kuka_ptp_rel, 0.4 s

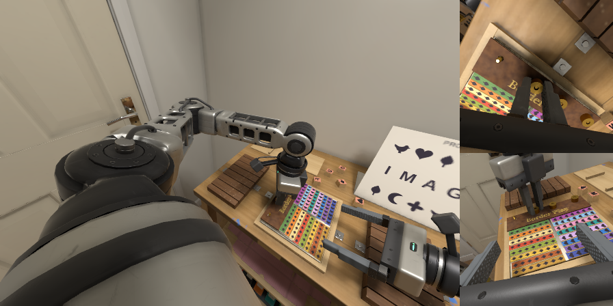R joints 61 31 -79 96 -54 41 -68, 392 82 85, -18 92 -34, 98 19 0, 110. L joints 70 60 -76 122 79 -92 -165, 364 226 45, 0 0 -100, 73 69 0, 17. Torso joints 407. Base. Head 57 38. Camera 87 72 433, 43 66 -62, 84 -54 0

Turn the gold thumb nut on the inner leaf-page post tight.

L: PTP_REL {A1 -0.03, A2 -0.01, A3 0.01, A4 0.01, A5 -0.05, A6 -0.01, A7 -0.16}
L: GRIP(32.1)
